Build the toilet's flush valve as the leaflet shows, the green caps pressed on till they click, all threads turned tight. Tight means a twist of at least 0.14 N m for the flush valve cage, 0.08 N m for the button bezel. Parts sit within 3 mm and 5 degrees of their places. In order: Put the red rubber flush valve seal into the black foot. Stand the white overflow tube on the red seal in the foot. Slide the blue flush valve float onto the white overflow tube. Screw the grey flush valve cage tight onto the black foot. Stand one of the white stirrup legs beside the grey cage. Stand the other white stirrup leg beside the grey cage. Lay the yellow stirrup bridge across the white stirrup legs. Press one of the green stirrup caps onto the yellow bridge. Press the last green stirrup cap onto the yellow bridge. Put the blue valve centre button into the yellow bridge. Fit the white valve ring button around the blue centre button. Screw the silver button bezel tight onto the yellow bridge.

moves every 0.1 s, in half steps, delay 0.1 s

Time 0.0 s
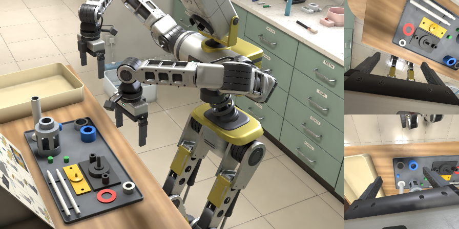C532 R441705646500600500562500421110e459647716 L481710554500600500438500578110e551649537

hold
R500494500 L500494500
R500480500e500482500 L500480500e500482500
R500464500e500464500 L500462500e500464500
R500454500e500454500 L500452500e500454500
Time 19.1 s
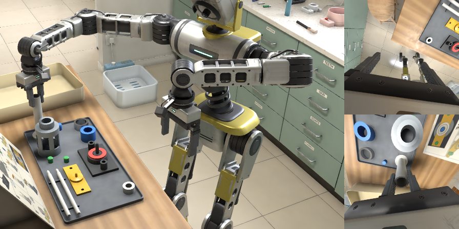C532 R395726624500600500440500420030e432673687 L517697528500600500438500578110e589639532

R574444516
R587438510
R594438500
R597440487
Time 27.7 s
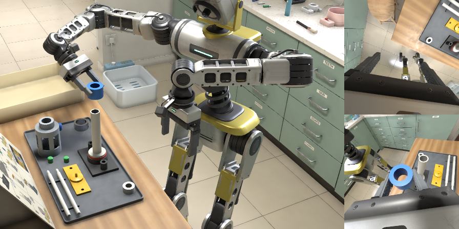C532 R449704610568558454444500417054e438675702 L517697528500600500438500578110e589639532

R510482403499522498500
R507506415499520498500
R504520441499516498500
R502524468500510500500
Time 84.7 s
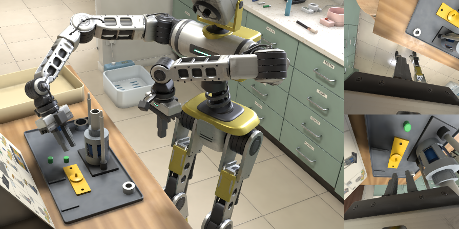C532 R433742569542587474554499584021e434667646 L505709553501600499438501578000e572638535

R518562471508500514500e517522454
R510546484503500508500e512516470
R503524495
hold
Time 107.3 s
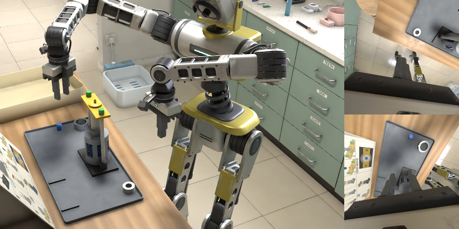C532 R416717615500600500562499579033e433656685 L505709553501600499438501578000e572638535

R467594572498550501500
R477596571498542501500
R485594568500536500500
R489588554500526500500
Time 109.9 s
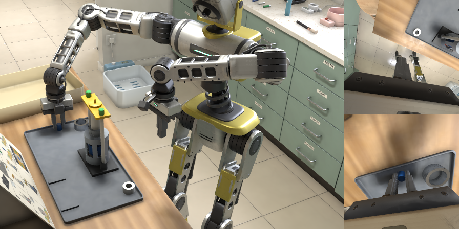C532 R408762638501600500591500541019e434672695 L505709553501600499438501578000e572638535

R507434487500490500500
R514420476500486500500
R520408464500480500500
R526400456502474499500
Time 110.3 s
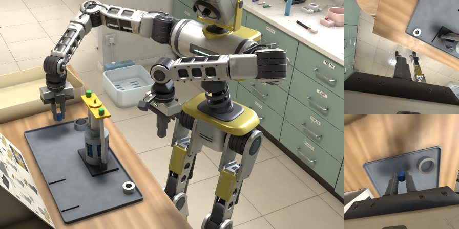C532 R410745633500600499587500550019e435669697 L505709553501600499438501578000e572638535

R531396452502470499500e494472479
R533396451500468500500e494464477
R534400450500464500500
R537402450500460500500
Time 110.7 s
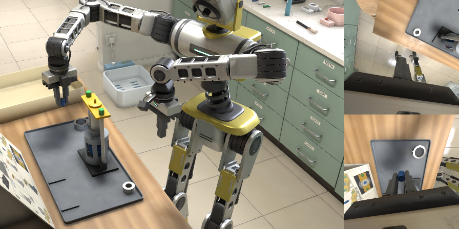C532 R418722622500600500571500570019e434662692 L505709553501600499438501578000e572638535

R543404448500454500500
R548408444500450500500
R555414441502446499500
R563424438502442499500e502454438
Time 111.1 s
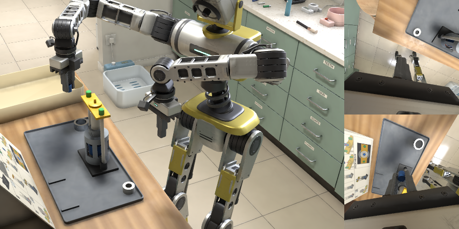C532 R428702610500600500540500592019e433654681 L505709553501600499438501578000e572638535

R572446436500440500500e505458435
R579466435500440500500e506468434
R574492442500450500500e506482437
R561514452499462498500e505494448
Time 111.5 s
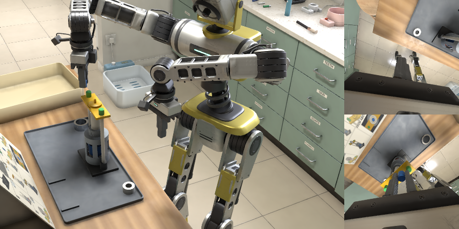C532 R444694596500600501498499600019e434647666 L505709553501600499438501578000e572638535

R539526469499476498500
R520524484499486498500
R508514494
hold
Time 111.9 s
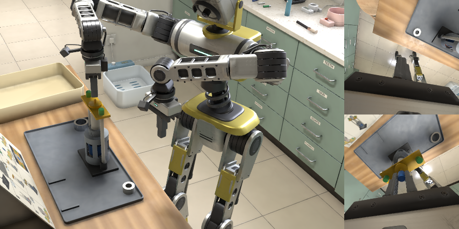C532 R450698591501600501485500599019e434647661 L505709553501600499438501578000e572638535

hold
R500508500
R500514500
R500518500
R498518501
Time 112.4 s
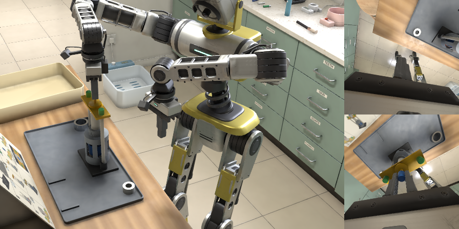C532 R450700591501600500485500599019e434648661 L505709553501600499438501578000e572638535

R498518501
R500518500498500501500
hold
R500504500
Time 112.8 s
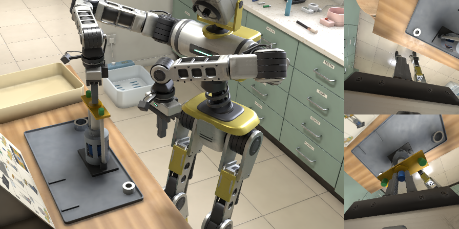C532 R450704591500600500485500599019e433650662 L505709553501600499438501578000e572638535

R500500500
hold
hold
R500500500500500500513
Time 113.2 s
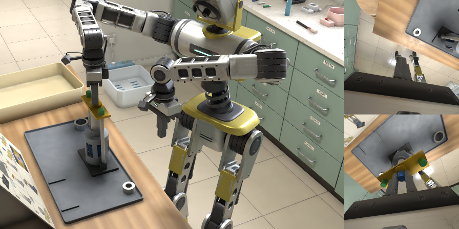C532 R450704591500600500485500599019e433650662 L505709553501600499438501578000e572638535

hold
hold
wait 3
R500480500 L516492500
R502460499 L532482502
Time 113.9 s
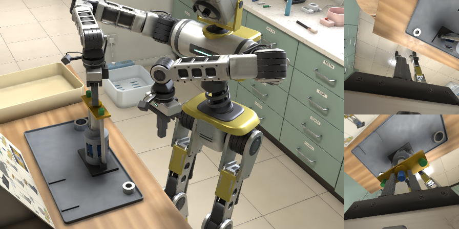C532 R450704592500600500485500599032e434649662 L505709553501600499438501578000e574637534

R514454492 L549470504
R528460483501498502500 L561462506
R548466467500498503500 L568456505
R568474454500496503500 L569450507502500499500
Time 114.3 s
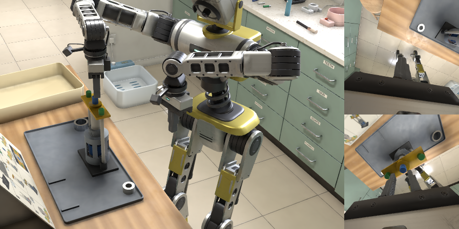C532 R454694589499600500485500599032e436645656 L517702554500600499438501578000e587635534

R579498445499496506500e530474428 L567446508e571486510
R581526441498494507520e533484423 L563446509e568486512
R572556440498492507500 L557448508e561492513
R562580440496490508500 L549450510502500499500e553496512
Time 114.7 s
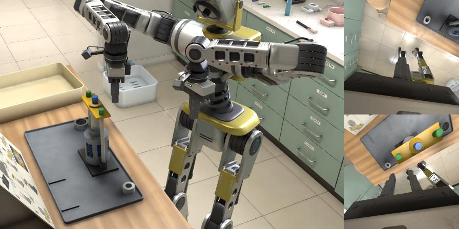C532 R471696577495600499481500598052e443642639 L531690556500600499438501578000e602632536

R547598443496488511500 L536460507e537498509
R535604447496488511500 L524472504e523498507
R519610450494486512500 L512486503500500500500
R507614451496484514500
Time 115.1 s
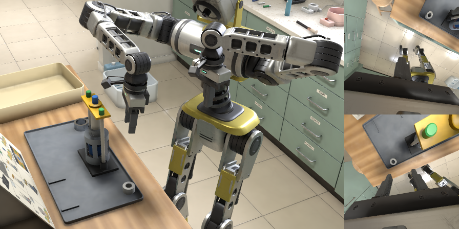C532 R481717564487599496472500596052e450650624 L538682557500600500438500578000e608632538

R498614456496484514500
R492614461496486514500
R489604473496490511500
R490590485497494505500
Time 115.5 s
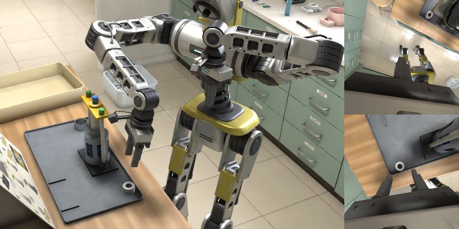C532 R481742555478597492462499592052e455663614 L539682557500600500438500578000e608632538

R492570493
R496548498498498501500
R498524501
hold
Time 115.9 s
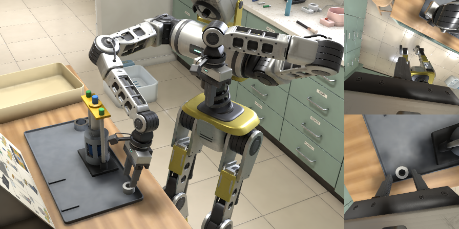C532 R480756554476597490460500592052e456670612 L538682557500600500438500578000e608632538

R500500500
hold
R500502500
R498512501
R497522500500502500500e505506496
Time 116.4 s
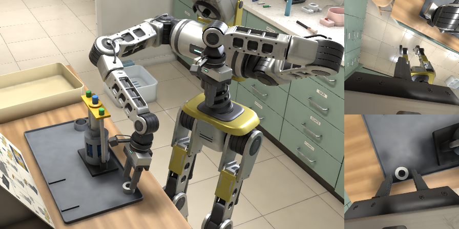C532 R480756554476597490460500592052e456671612 L538682557500600500438500578000e608632538

R499526498
R500524500
hold
R498504501
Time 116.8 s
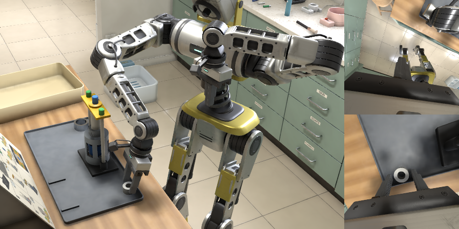C532 R480762554476597490461500592052e458673611 L539682557500600500438500578000e608632538

hold
R500500500500500500481
hold
hold
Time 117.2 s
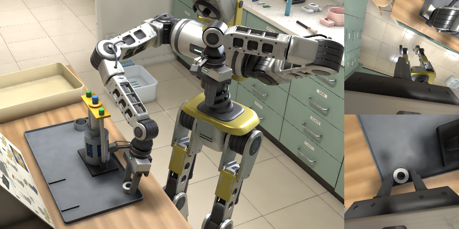C532 R479762554476597490461500592037e458673611 L538682557500600500438500578000e608632538

hold
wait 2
R500478500
R500452503
R502426509
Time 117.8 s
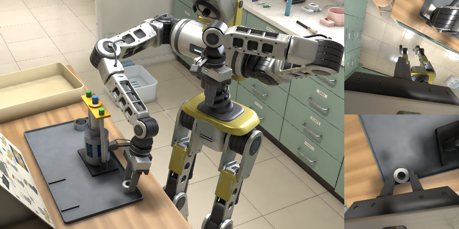C532 R479757554476597490461500592037e457670612 L538682557500600500438500578000e608632538

R502406516
R504390525
R504384535
R498382540
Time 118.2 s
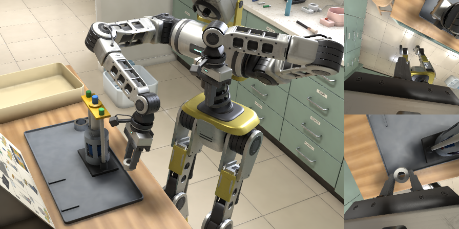C532 R480734559476597489461500592037e452656619 L538682557500600500438500578000e608632538

R488380540e484426551
R477382539
R467386542
R450396547
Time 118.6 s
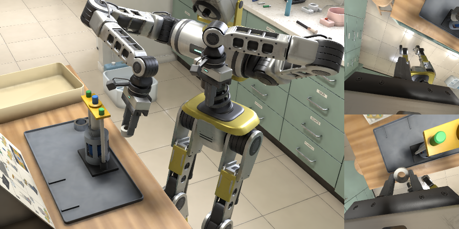C532 R476708568476597489460500592037e448641632 L539682557500600500438500578000e608632538

R438408554
R426428564
R418450570501500502500
R424480568
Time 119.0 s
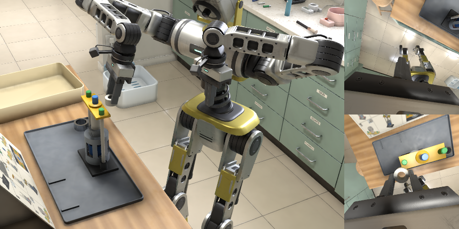C532 R460691582476597490460500592037e440638652 L539682557500600500438500578000e608632538

R439502558
R458514541
R477518523
R492514509
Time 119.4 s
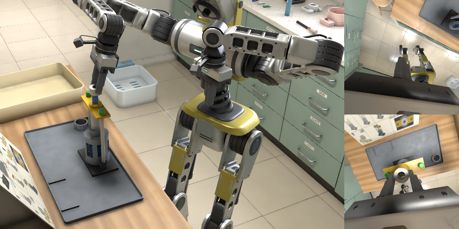C532 R450693591476597490460500592037e436642664 L538682557500600500438500578000e608632538

R497504502
R500500500e502494503
hold
hold
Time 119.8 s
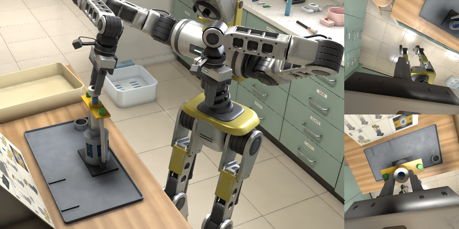C532 R450694592476597490460500592037e436641664 L538682557500600500438500578000e608632538

R500506497
R502514496
R502518499499500498500
R500518500
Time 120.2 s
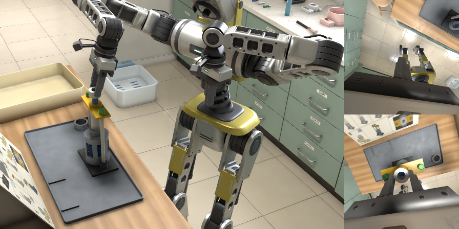C532 R450696591476597490460500592037e436642664 L538682557500600500438500578000e608632538

R500520500
R500520500
R500520500
R500518500
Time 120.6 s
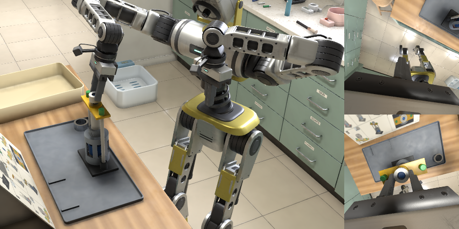C532 R450701591477597490460500592037e435644664 L538682557500600500438500578000e608632538

R500510500
hold
hold
R500500500500500500515
hold
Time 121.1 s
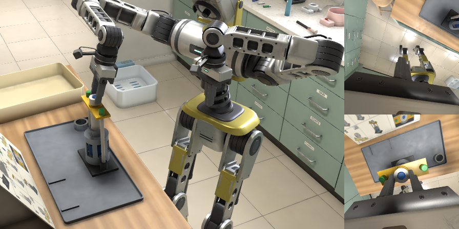C532 R450702591477597489460500592037e435645663 L538682557500600500438500578000e608632538

hold
hold
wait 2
R500480500 L484506502510492497540
R501460504501496502500 L467514503520484497540
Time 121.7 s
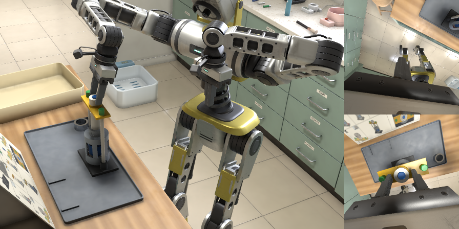C532 R450702591477597490460500592052e435644664 L538682557501600501437500578000e606632538

R499454521503478500500 L445524505529476495540
R496456544506458501500 L425530506537470491530
R492462570508442501500 L407532508545462490500e415520480
R487474590510432500511 L395534509553456489500e411532481
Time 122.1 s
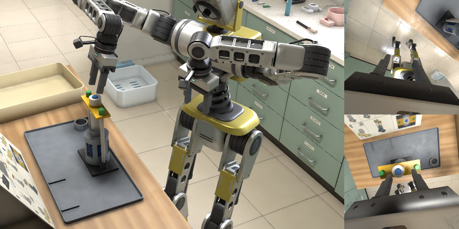C532 R450692598478597487441498581052e435645675 L525687558504597526423486562066e591635534

R481502599513424500500 L389536511557452488500
R476534598514418502500 L386536511558448487500
R471564589514414502500 L383532513560448488500
R469584580513414500500 L383530516560448488500
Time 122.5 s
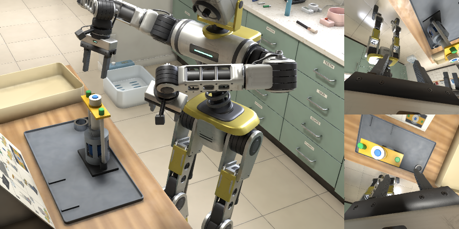C532 R445695619486598485406492534063e437659698 L500695560495577564405477521066e572649530

R466598570513416500500 L384530521560448488500e433580499
R466606560514416502500 L385530525558450490500e439574507
R466610550514416502500 L388530532554452491500
R462612543513416500500 L394530540548458490500
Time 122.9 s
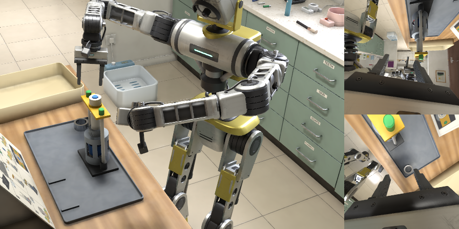C532 R438717634495599489405492471063e443671712 L475702565472544585404487475066e559666531

R462612535511414501500 L415526547535468493500
R463610527512414503500 L438520551522480495500
R469600519511424501500 L463514547510490500500
R476588511508438501500 L477510536
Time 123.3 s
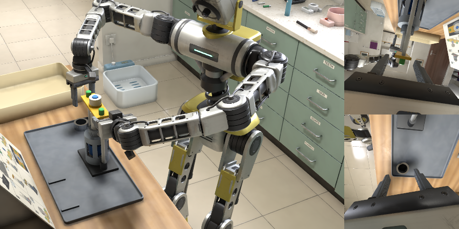C532 R430741641499600497441497420063e443672712 L458707576457526586411500455066e551676535

R485568504506460501500 L491504520
R494546502503480500500 L498500507500500500500
R500522500501492502500 L502500499
R500506500
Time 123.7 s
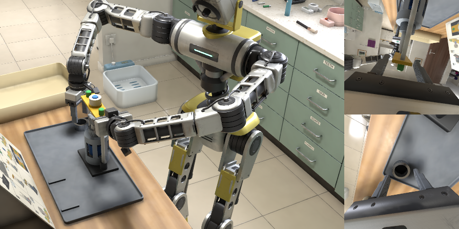C532 R427755642500600500463500407063e440673708 L456708579456526586411500454066e550677536

hold
L500500500
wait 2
R500516500499500498500
R502534499
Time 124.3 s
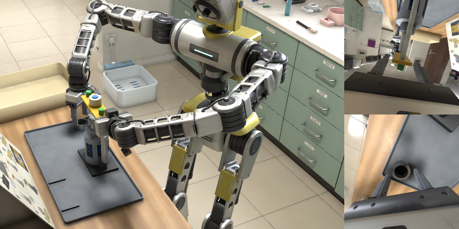C532 R427755642499600500464500407063e440673707 L456708579456526586411500455066e550677536

R503538500 L499500498500498500500
R501532502
R501520502 L500500500
hold
